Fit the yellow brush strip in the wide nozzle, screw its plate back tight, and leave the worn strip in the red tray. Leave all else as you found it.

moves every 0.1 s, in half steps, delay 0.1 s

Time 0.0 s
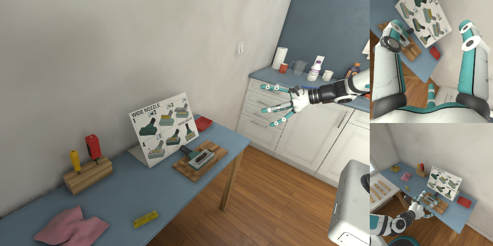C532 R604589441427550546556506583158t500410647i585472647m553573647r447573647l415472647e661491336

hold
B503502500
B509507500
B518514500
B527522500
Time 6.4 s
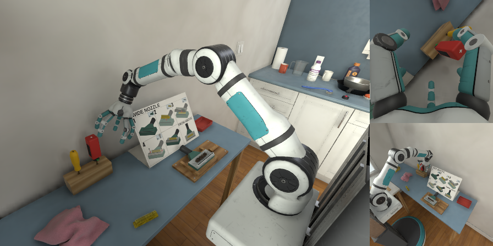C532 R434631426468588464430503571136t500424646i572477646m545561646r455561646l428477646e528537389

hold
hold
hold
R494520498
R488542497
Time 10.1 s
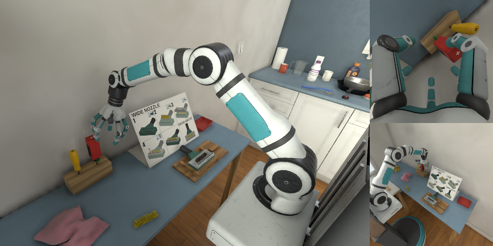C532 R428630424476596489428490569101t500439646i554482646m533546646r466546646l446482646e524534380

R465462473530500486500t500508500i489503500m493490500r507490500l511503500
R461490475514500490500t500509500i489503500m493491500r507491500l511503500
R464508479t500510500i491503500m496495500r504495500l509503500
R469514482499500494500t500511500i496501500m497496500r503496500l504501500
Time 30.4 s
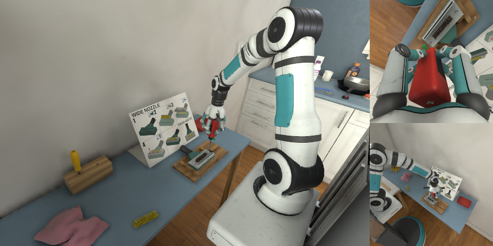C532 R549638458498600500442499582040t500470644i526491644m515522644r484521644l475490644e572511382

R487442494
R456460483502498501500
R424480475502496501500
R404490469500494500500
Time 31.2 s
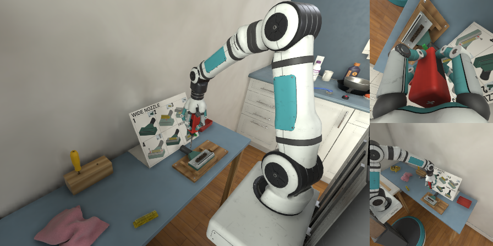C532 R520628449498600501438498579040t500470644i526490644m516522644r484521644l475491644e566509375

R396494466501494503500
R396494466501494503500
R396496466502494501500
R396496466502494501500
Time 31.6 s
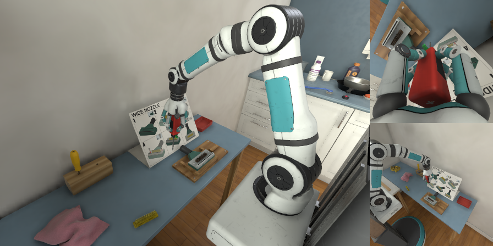C532 R498628442497600502435497576040t500470644i526490644m516522644r484521644l475491644e557511375

R396496466501494503500
R396494466501494503500
R396494469501494503500
R396494469501494503500
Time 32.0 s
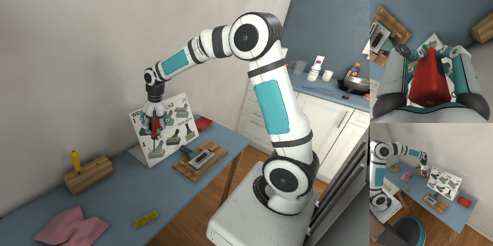C532 R475628434497600503432496573040t500470644i526490644m516522644r484521644l475491644e547515375

R396494466501494503500
R396494466502494504500
R397494467502494504500i470508481m495476488r507481490l526503486
R397494467501494503500
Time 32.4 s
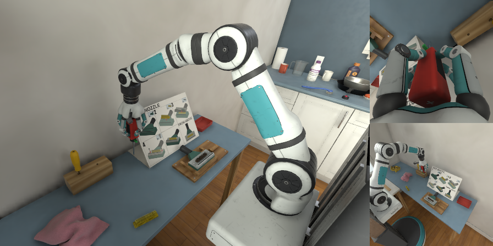C532 R452627427495600504429494570040t500470644i526490644m516522644r484521644l475491644e535522375

R397494467501492503500
R396494469
R399494468502494501500
R410500473502494501500
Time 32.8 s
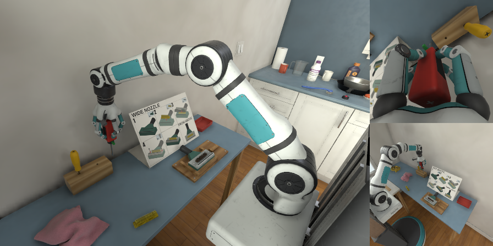C532 R429627420494600504426493567040t500470644i526490644m516522644r484521644l475490644e522533375

R426506478
R453516491499498502500
R477524499497498501500
R493518503
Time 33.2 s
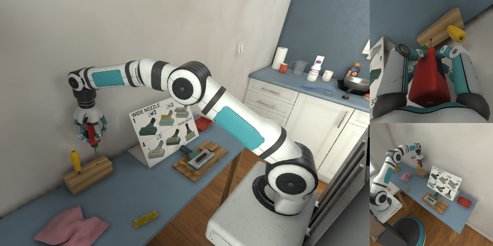C532 R415630417495600504424493564040t500470644i526490644m516522644r484521644l475490644e511547374

R499506502498500499500
hold
hold
hold
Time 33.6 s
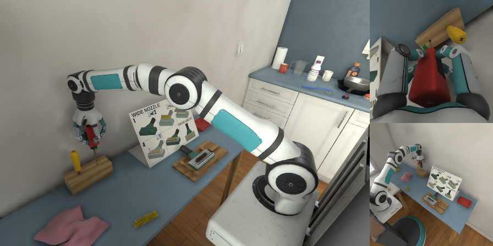C532 R414632417496600503424495564040t500470644i526490644m516522644r484521644l475490644e509551375

hold
hold
R504496500
R506494502
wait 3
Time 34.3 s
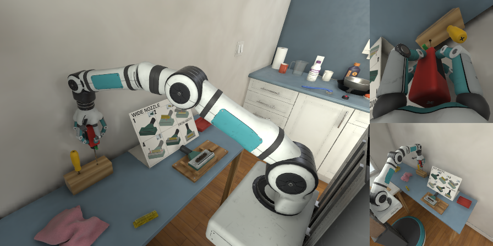C532 R414632417495600503424495564040t500470644i526490644m516522644r484521644l475490644e510551375

R503506499500498500500
R503514499
R502520501
R502522501
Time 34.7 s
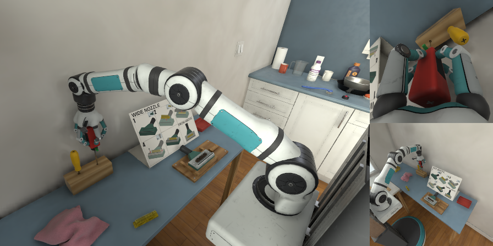C532 R414634417496600503423495564040t500470644i526490644m516522644r484521644l475490644e509551376

R502528501
R503534502498500499500
R502538501
R502540501
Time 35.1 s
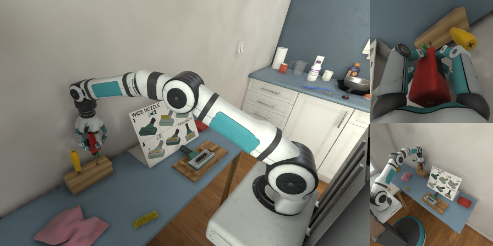C532 R414642418496600502423496564040t500470644i526490644m516522644r484521644l475490644e508555376

R502538501
R502532501500500500500
R502518501m496476488r506481490
hold
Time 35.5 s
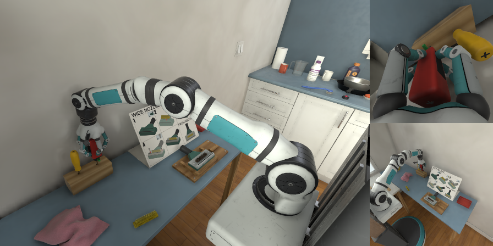C532 R413650418497600502423496564040t500470644i526490644m516522644r484521644l475490644e506559377

R504496500
hold
hold
R503494499
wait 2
Rt500512495i483504492m496489495r503490496l514501494
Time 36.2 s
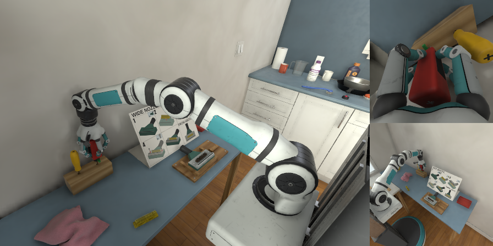C532 R413651418496600502423496564040t500470644i526490644m516522644r484521644l475490644e506560377

R506496499t500500499i499500500m500499500r500499500l501500500
Rt500499500i501500500m501500500r500501500l499500500
R507494497502500501500m501500500
Rt500500499m501500500r499500500
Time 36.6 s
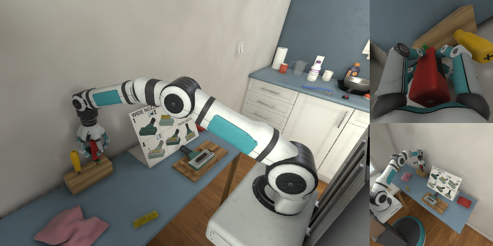C532 R414651418496600502423496564044t500468645i529490645m516524645r484523645l473490645e506559377

R504492498501500503500t500499500i500500499l500499500
R504474498501500503500i501499499m502500499r498500499l499499499
R506448499502500504500t500499500m502500499
R507426497504500505500l499499499
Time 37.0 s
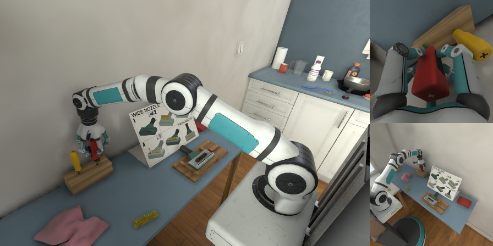C532 R414647417495600503423494564047t500467645i529490644m517525645r482524645l472490645e507556377

R507412497504500505500t500501500
R507402497506502506500
R512402496508506510500
R534428488501526513500i501500501m500500499r499500500l499500501
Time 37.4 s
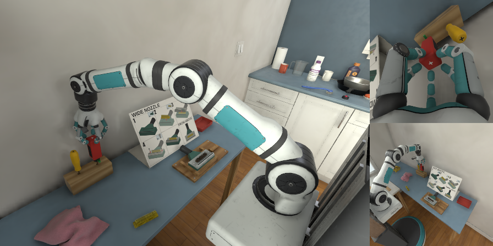C532 R414629417490599507424488564047t500468645i530489644m518525644r481524644l471489644e512546374

R554462483494548513500t500498501i503500502m502503501r498503501l496500502
R562486481490558512500t500497502i504500502m503504502r498505502l495500502
R563494479490560512500t500496501i504500501m503504502r498505502
R563498479490560512500t500497501l497500501
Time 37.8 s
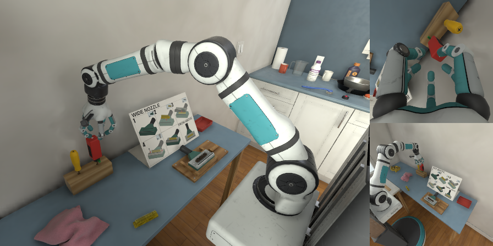C532 R425621413483598508452484586053t500466646i533489646m520528645r480527645l467489646e523530370

R562502478488558511500m501502501
R559508479488558511500
R558514480488560511500
R557516482490560512500
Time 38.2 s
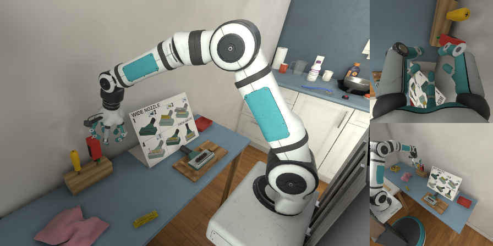C532 R437623409478597509494490599057t500463647i535489646m522530647r479529646l466489647e534519366

R555522481490558512500
R552544481490556512500
R547568483491550511500
R534588488493534507500
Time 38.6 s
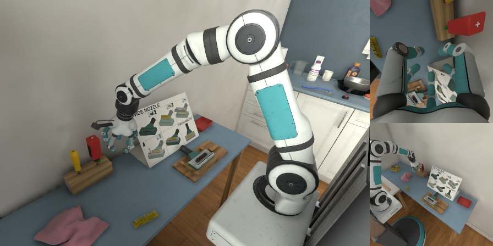C532 R448631405474596512537499593057t500463647i535489646m522530647r479529646l466489647e542514363

R519600493495518504500
R511606498499508502500
R506604499
R503598499
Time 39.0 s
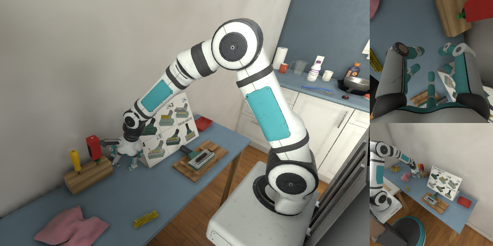C532 R451652404473595513549502587057t500463647i535489646m522530647r479529646l466489647e535519366

R503590499
R503572499
R503550499
R502526501499500502500
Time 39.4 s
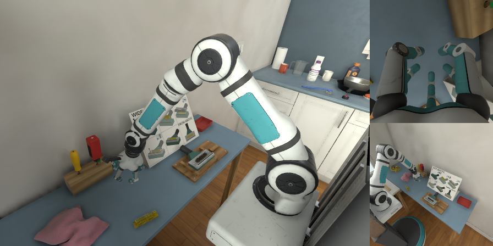C532 R451670403473595513548502588057t500463647i535489646m522530647r479529646l466489647e525528370

hold
hold
R503498499
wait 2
Rt500499500i501499501r499501500l499499500
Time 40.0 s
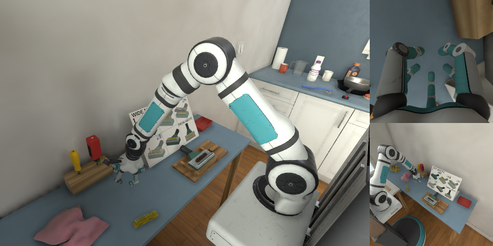C532 R451673404472595512548502588057t500463647i535489646m522530647r479529646l466489647e523530371

Rt500492503i512496504m505506503r495507503l489496503
Rt500478505i533489504m514520505r486520505l463488503
Rt500462503i558481494m523532503r475534503l438480493
Rt500459498i563479482m524533498r475535498l436479481
Rt500469495i547485479m519526495r481525495l456486480
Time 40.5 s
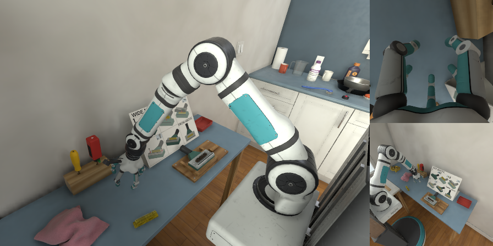C532 R451673404472595512548502588100t500442651i565479651m534547652r466547652l433478651e523530371

Rt500483496
Ri510497492r496505498l491497493
Rt500497499
Rl498499498
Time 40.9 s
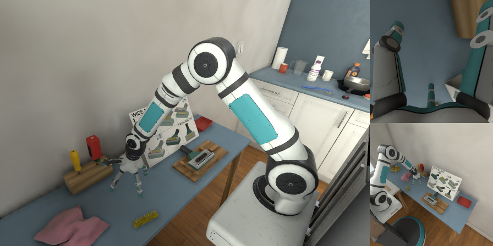C532 R451673404472595512548502588158t500411647i611464631m552572647r448572647l389464631e523530371

R502498501t500506500m499499500r501499500
R495498508t500510500m497496500r503496500
R487498516t500512500m495493500r505494500
R484498518t500510500m494492500r506492500
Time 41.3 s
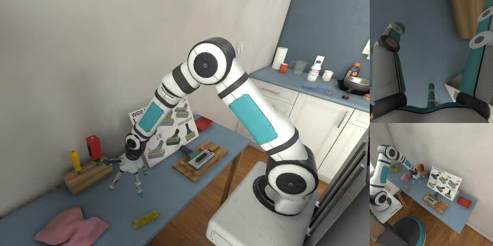C532 R450673404472595512548502588157t500415647i613463629m551571647r448571647l389464631e523531371

R486496515t500507500m494492499r506492499
R490498512t500505500m494492499r506492499
R490498512t500504500m494492500r506492500
R493498507t500505500m494491500r506492500
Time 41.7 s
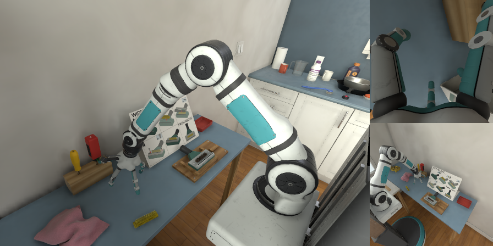C532 R447673407472595513548502588133t500426647i612463630m544560647r456560647l389464631e522533373

R503496499t500506500m493491500r507491500
R521490485t500507500m493491500r507491500
R546484477501496498500t500507500m493491500r507491500
R575476491506480494500t500507500m493491500r507491500
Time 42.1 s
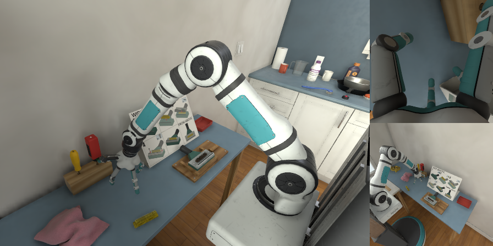C532 R447672407472595512548502588111t500433647i612463630m536550647r464550647l389464631e522532372

R597472515511464490500t500507500m493490500r507490500
R607472533513456487500t500508500m493490500r507490500
R605474539513454484500t500508500m493490500r507490500
R604476541513454484500t500509500m493490500r507490500
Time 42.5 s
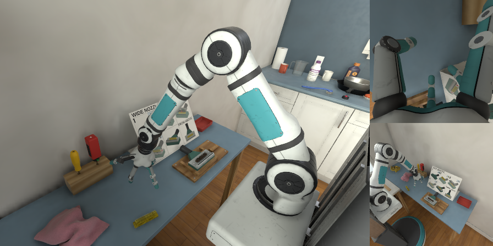C532 R466667409475596513527494596087t500442647i612463630m528539647r472540647l389464631e532523372

R607478541510456485500t500510500m493490500r507490500
R607478541510458485500t500511500m493490500r507490500
R606478542510458485500t500511500m493490500r507490500
R607480541508458484500t500511500m493490500r507490500
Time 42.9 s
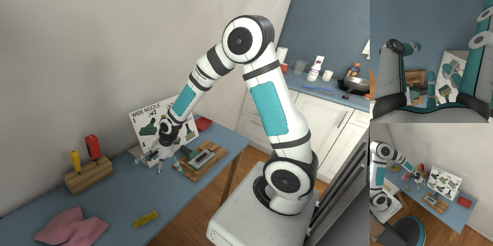C532 R488662418481597514494485599061t500454647i612463630m520528647r480528647l389464631e544516374

R609482542507458485500t500511500m493490500r507490500
R609482542508458488500t500511500m496495500r504495500
R609484542509460489500t500512499m497496499r503495499
R603486540509462494500t500512499
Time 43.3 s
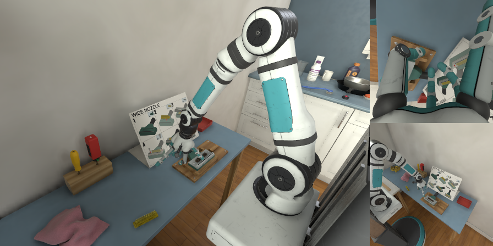C532 R510659426485598514462481590034t500468647i612463630m513517647r487518647l389464631e556512375

R597488539508466495500t500505499m498498499
R592490535507468497500t500506497i499500501m495493497r505493497l499500499
R584494533507470500500t500501500i500500499m500499500r501500500l498500498
R577504528507474500500t500502501
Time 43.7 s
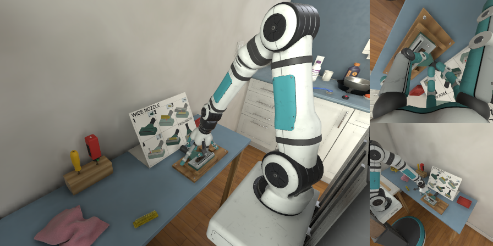C532 R531656434484597516439478576023t500478645i612463630m510514646r489514646l389464631e566509376

R561524523506480499500t500501502l497499497
R544542517504484500500t500501500m499500500r500499500
R523548508t500508495i501500499m495494496r505493496l499499499
R511542502t500501500i504499496m500501500r499500500l496499496
